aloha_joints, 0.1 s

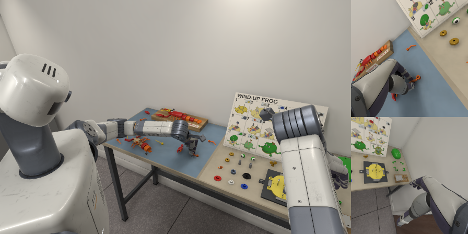R joints 94 32 -68 91 -118 93 -127, 633 -129 289, 0 0 -100, 100 0 0, 96, tips 15 -12 123, 21 106 124, 4 106 125, -13 107 122, -28 104 102. L joints 33 59 -38 111 29 -91 78, 534 396 17, 0 0 -100, -72 -70 0, 0, tips 15 -37 125, 16 -56 127, 6 -44 74, -10 -40 66, -22 -39 60. Torso joints 601. Base. Camera 228 -386 685, 24 85 -48, 96 -29 -3
[0.572, 1.037, -0.657, 1.932, 0.515, -1.587, 1.366, 0.00, 0.015, -0.037, 0.125, 0.016, -0.056, 0.127, 0.006, -0.044, 0.074, -0.010, -0.040, 0.066, -0.022, -0.039, 0.060, 1.643, 0.552, -1.184, 1.580, -2.051, 1.629, -2.222, 1.00, 0.015, -0.012, 0.123, 0.021, 0.106, 0.124, 0.004, 0.106, 0.125, -0.013, 0.107, 0.122, -0.028, 0.104, 0.102, 0.601, 0.000, 0.000, 0.000]

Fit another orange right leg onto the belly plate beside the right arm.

[0.574, 1.037, -0.657, 1.932, 0.516, -1.589, 1.365, 0.01, 0.015, -0.040, 0.123, 0.017, -0.050, 0.125, 0.006, -0.044, 0.074, -0.010, -0.040, 0.065, -0.021, -0.039, 0.060, 1.643, 0.551, -1.184, 1.580, -2.051, 1.628, -2.223, 1.00, 0.015, -0.012, 0.123, 0.021, 0.106, 0.124, 0.004, 0.106, 0.125, -0.013, 0.107, 0.122, -0.028, 0.104, 0.102, 0.601, 0.000, 0.000, 0.000]
